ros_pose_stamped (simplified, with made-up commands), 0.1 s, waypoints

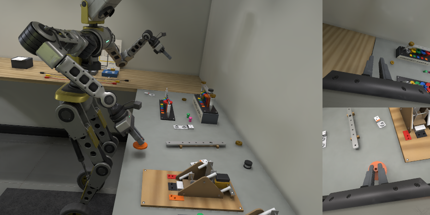R 336 -486 66, 64 3 -77, 5 -100 0, 11. L 476 351 253, 79 3 -62, 4 -100 0, 17. Base. Camera 347 -1295 535, 6 93 -37, 99 -3 10
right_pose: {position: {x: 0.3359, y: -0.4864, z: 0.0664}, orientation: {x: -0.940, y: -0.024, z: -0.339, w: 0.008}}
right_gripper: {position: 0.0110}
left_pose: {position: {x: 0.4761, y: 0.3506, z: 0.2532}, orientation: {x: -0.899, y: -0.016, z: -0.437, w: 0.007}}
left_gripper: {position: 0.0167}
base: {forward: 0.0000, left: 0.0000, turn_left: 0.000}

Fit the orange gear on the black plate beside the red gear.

right_pose: {position: {x: 0.3610, y: -0.4212, z: 0.1074}, orientation: {x: -0.937, y: -0.082, z: -0.339, w: 0.029}}
right_gripper: {position: 0.0000}
left_pose: {position: {x: 0.4757, y: 0.3512, z: 0.2526}, orientation: {x: -0.899, y: -0.016, z: -0.437, w: 0.007}}
base: {forward: 0.0001, left: 0.0000, turn_left: 0.000}
